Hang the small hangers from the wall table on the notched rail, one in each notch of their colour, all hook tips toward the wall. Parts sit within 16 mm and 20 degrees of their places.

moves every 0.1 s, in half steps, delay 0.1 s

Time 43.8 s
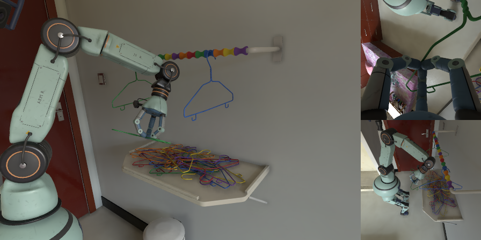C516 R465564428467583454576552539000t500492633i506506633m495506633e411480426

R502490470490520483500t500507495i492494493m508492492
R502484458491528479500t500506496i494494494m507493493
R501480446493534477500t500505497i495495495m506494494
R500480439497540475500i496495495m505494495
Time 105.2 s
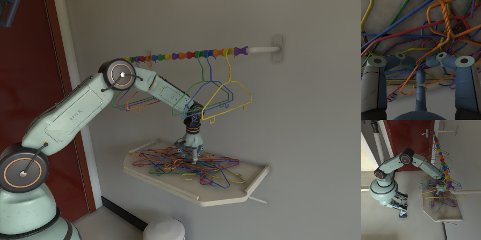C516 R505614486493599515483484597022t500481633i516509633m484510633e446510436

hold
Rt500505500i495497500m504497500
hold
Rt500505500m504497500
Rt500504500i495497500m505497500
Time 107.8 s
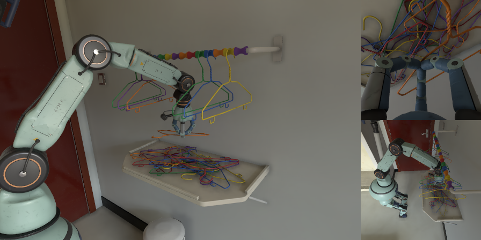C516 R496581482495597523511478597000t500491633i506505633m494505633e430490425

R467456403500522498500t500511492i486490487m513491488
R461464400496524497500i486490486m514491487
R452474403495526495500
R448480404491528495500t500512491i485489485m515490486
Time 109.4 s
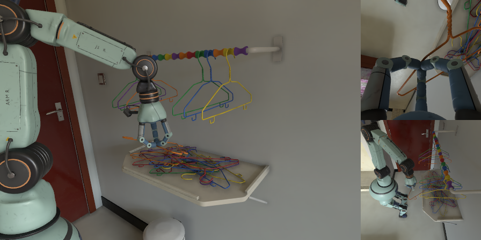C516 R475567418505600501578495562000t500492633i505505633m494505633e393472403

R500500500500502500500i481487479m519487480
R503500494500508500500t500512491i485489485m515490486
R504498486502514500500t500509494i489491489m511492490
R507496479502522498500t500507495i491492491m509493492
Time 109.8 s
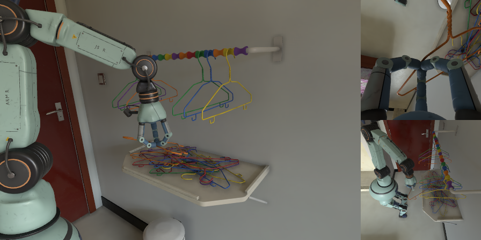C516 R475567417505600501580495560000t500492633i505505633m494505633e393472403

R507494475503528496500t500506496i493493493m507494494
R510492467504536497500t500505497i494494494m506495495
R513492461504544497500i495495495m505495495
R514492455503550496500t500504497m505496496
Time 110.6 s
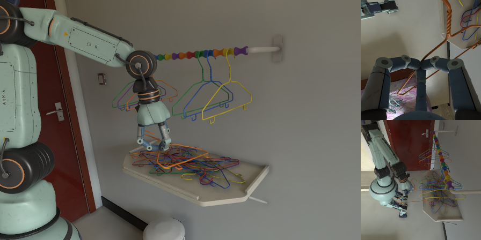C516 R480564402511599503599489504000t500491633i505505633m494505633e392472403

R512490455503552494500t500503498m503497497
R511492461503548494500i497496496
R509492465503544494500
R506492469503538494500
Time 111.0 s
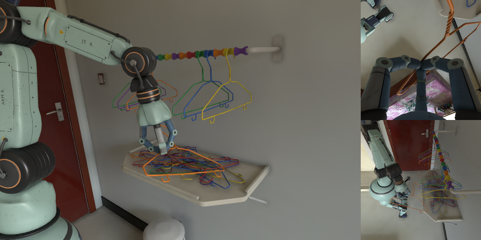C516 R483562392516599500593485466001t500491633i506505634m493505633e392472403

R504490472501534494500
R501492478501530494500
R498492482501524494500
R498492488501518496500
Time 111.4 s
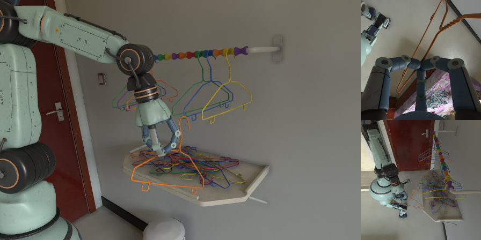C516 R484560386520598497580482442001t500491633i506505633m493505633e391472403

R497494492501512496500
R499498496500506498500
hold
hold
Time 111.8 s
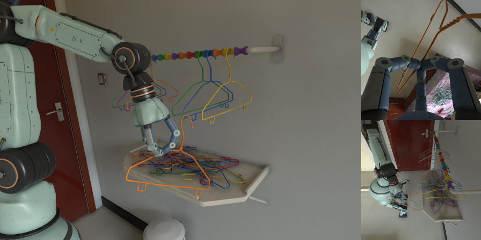C516 R483559384522597496573481434001t500491633i506505634m493505633e389472404

R504498503504500499500t500505497i494495495m505496496
R506498503509498495500t500510494i488491489m512492490
R505496505513496494500t500515489i481487481m519488482
R507496507517494492500t500517486i479486477m521487478
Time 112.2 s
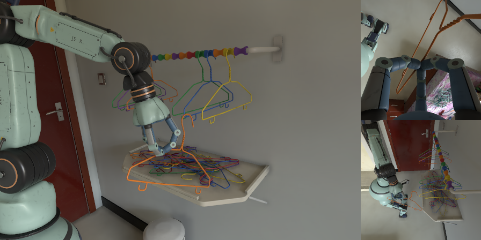C516 R484559384523597499573482434001t500491633i506505633m494505633e389472404

R511496510523494491500
R513496512528492490500
R516494516530490488500
R520490519532492488500
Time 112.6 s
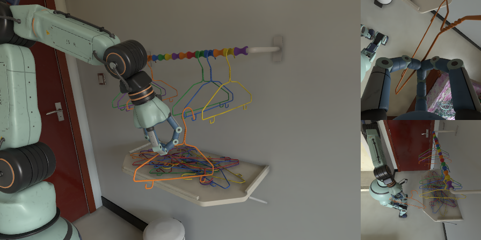C516 R486558387529594516575488435000t500491632i505506633m494505633e390472404

R527486528532492488500
R537482537528492488500
R546474551517494492500
R552462561
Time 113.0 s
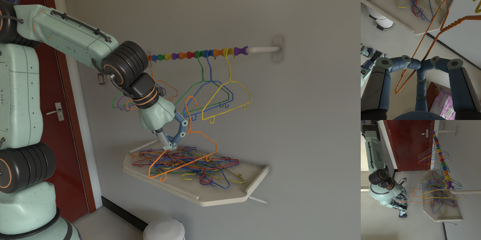C516 R493554394536585538578495438000t500491632i505506633m494505633e395473402

R550448561
R545438552
R539428543
R531420536
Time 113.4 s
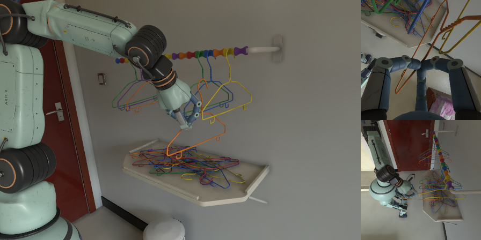C516 R504543407536584541579496439000t500491632i505506633m494505633e399473402

R526414534
R522416529
R525424527
R528436530
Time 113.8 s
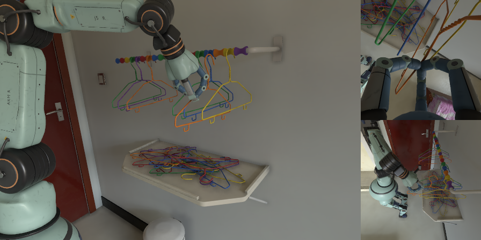C516 R510525414536584541579496439000t500491632i505506633m494505633e402473402

R531458536
R533478541
R531502536
R526520530
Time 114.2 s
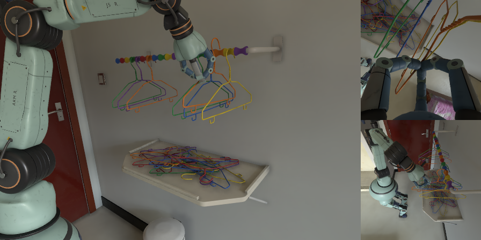C516 R516515422536584541579496439000t500491632i505506633m494505633e408475401

R517528522
R510530515
R505526507
R503520504
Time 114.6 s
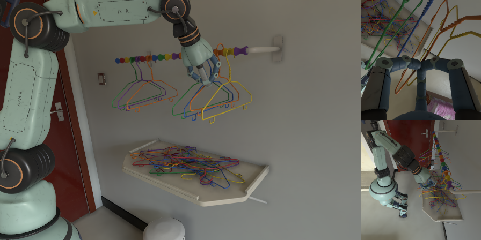C516 R521521427536584541579496439000t500491632i505506633m494505633e412476402

R502514502
R502510500
R500504500
hold
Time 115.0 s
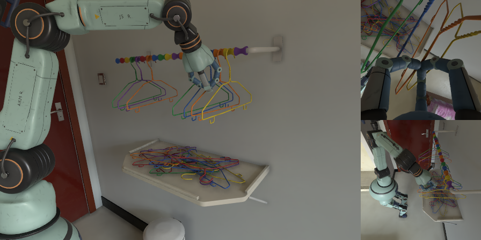C516 R521524428536584541579496439000t500491632i505506633m494505633e412476402

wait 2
Rt500515488i482487480m518488481
R502502498t500505494i493493490m508494490
Rt500494499i506501498m495501498
R502502498t500490501i511504500m490504500
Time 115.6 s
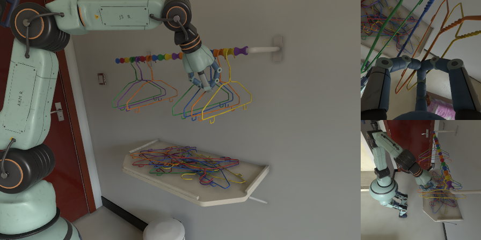C516 R521524427536584541579496439000t500491632i505506633m494505633e412476402

R502502500t500489502i512505501
R502500500t500494502i508503502m493504502
R502500500t500498500i503501500
R502498498t500501500
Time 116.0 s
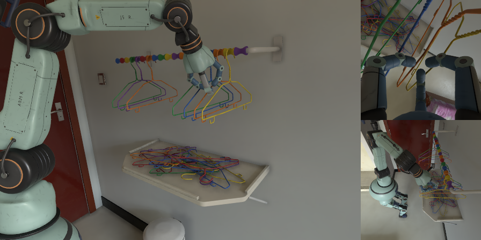C516 R522524427536584541579496439021t500481633i516509633m485508632e413476402

R495486491
R484472484
R460470483498492502500
R436480483496482503500
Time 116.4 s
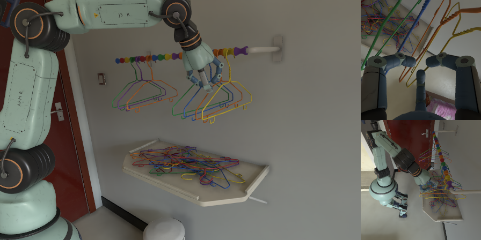C516 R520521426536584541579496439021t500481633i516509632m484509633e411476402

R416508495495470505500
R402536507495460507500
R401554515493456507500
R403564519493454505500
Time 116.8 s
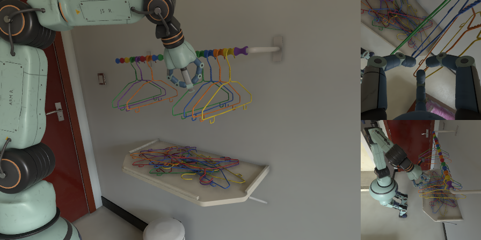C516 R503523424525586545590496457021t500481633i516509632m484509633e401473402

R412574527494454503500
R423582534492454499500
R440590542491456495500
R455596548491456491500
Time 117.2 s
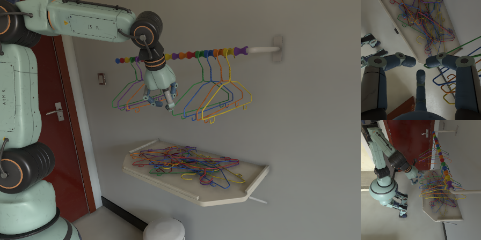C516 R483539430509589545599496490021t500481633i516509632m484509633e392472403

R471600555492458487500
R484602556490462483500
R502604559489462480500
R518604561489464478500
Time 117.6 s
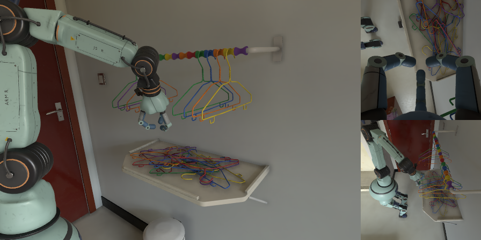C516 R476561442504591540597486522021t500481633i516509632m484509633e394472403

R532600559489468478500
R545596556489468478500
R555592554489468478500
R562592553489470480500
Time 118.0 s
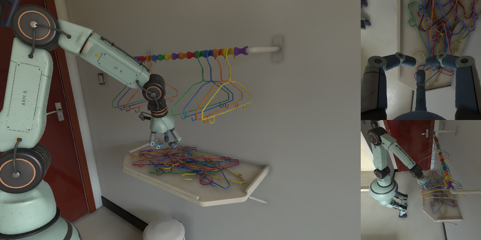C516 R482583454509594533584475548021t500481633i516509632m484509633e409476409

R560584546488474482500
R554570537490478487500
R543550528493484491500
R530534520495490493500
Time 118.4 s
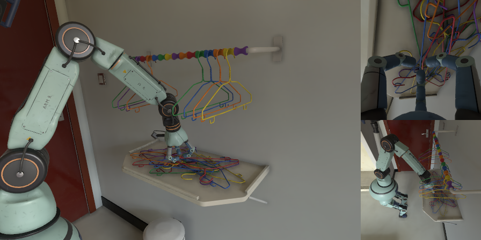C516 R494601464513595527569472567021t500481633i516509632m484509633e426486419

R517516510
R506504503500498498500
hold
hold
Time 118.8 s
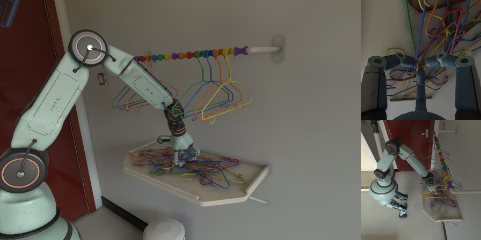C516 R499606467515596525564471571021t500481633i516509632m484509633e430489422

R500500500
hold
hold
hold
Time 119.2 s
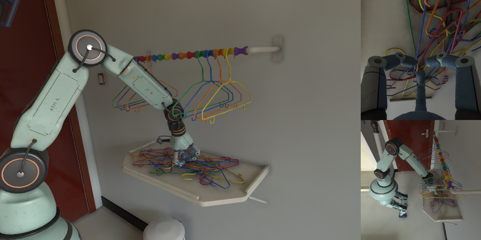C516 R499606467515596525564471571021t500481633i516509632m484509633e430489422

hold
hold
hold
hold
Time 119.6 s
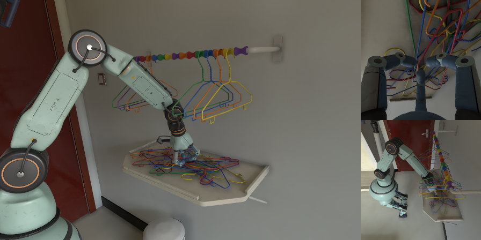C516 R499606467515596526564471571021t500481633i516509632m484509633e430489422

hold
hold
R504506503
R509512505498498500500
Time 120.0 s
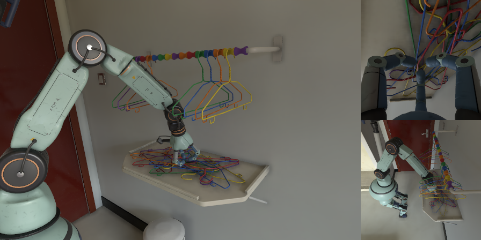C516 R499606467515596526564471571021t500481633i516509632m484509633e430489422

R513520508496494499500
R515528510496494501500
R513526510496494501500
R509524507496494503500
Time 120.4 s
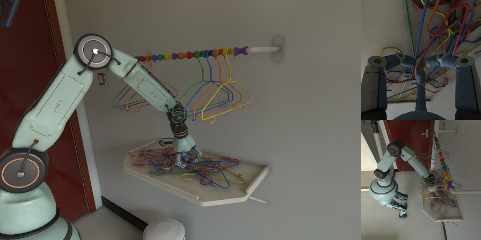C516 R501610468514596524562473574021t500481633i516509632m484509633e434493425

R507518505497494504500
R506512503
R502508500500498502500
hold
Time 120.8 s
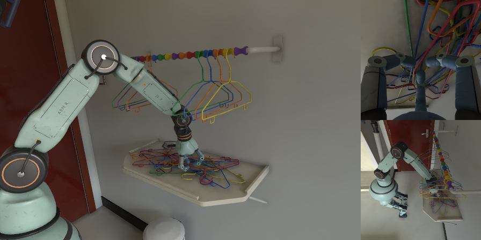C516 R503614470511597522560476577021t500481633i516509632m484509633e438496427

hold
hold
Rt500505500i496498501m505497500
hold
Rt500505500i496498500
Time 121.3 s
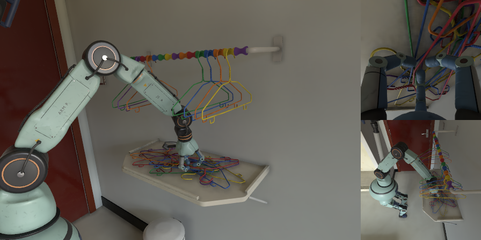C516 R503614470510597522559476577017t500484633i515508633m486508633e438497427

Rt500505500i495497500m505497500
Rt500504500i495497500m505497500
Rt500505500i495497500m505497500
Rt500500499i495497499m505497499
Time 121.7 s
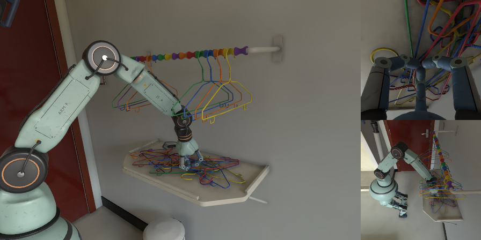C516 R503614470510597522559476577005t500489633i509505633m491505633e438497427

Ri495497499m505497499
Rt500504497i495497495m505497495
hold
R500498500t500506497i495497495m505497495
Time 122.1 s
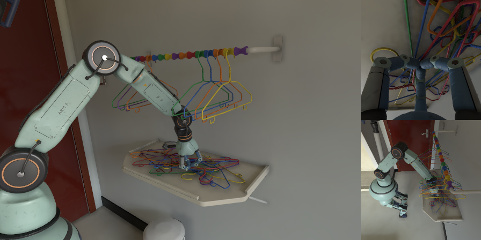C516 R503614470510597522559476577002t500489632i507504633m494504633e438497427

R500496498498498498500t500506497i494496495m506496495
R502492498499498496500i493495495
R504488499499498494500t500506497i493495494m507495494
R504482497499496492500t500507496i492494493m508494493
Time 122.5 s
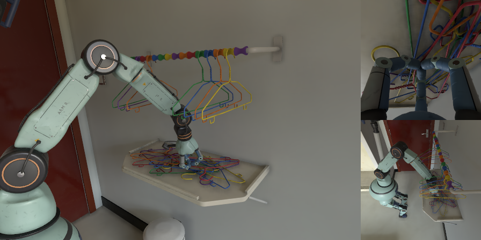C516 R503613469512597522558475578002t500491632i507505633m493505633e437496427

R506476497498492488500
R508466499496488483500t500508495i491493492m509493492
R508452501497484479500i490493491m510493491
R506436499495480477500
